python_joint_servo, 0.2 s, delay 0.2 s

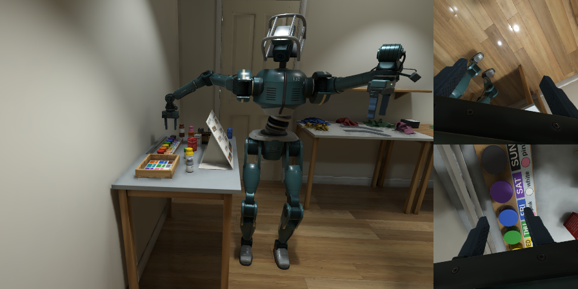R joints 80 142 -120 67 -65 61 -86, -170 -701 906, 1 -1 -100, -4 100 -1, 53. L joints 110 41 -94 75 102 -102 -100, 534 271 1161, 0 1 -100, 71 -71 0, 110. Torso joints 445. Base. Camera 1456 -254 1299, -95 -7 -29, -8 100 2
right.servo_j([1.391, 2.480, -2.096, 1.165, -1.138, 1.058, -1.504])
right.gripper.move(0.053)
left.servo_j([1.914, 0.723, -1.642, 1.317, 1.775, -1.788, -1.751])
left.gripper.move(0.110)
torso.move(0.445)
base.move(0.000, 0.000, 0.000)

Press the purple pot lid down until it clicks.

right.servo_j([1.105, 2.489, -1.971, 1.420, -1.012, 0.994, -1.351])
right.gripper.move(0.090)
left.servo_j([1.914, 0.723, -1.642, 1.320, 1.775, -1.787, -1.750])
